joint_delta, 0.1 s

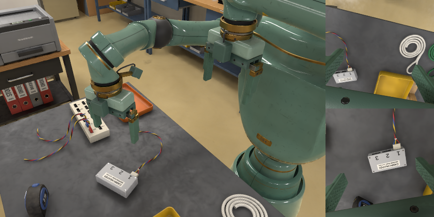R joints 112 18 -87 54 140 -125 58, 635 -156 1023, -1 1 -100, -40 92 2, 110. L joints 138 10 -89 89 -95 120 -139, 412 -11 1148, 0 0 -100, 0 100 0, 110. Torso joints 244. Camera 812 291 1455, -47 -64 -61, -81 59 0

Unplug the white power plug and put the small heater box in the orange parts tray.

R460433514398428544433500
